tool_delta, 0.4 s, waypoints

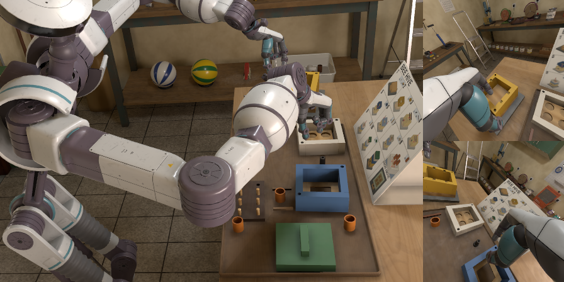R 222 858 1243, -2 100 0, 87 2 49, 17, tips 21 32 154, 23 84 155, 9 55 93. L 154 831 1636, 13 96 -24, -66 -10 -74, 42, tips 21 -16 153, 21 -104 155, 9 -54 93. Base. Camera 1054, -6 57 82, 99 10 0

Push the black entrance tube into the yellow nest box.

R524554561499500494501t500500500i500500500m500500500 L498540485488515529488t500490499i501514499m500500498 B500500500
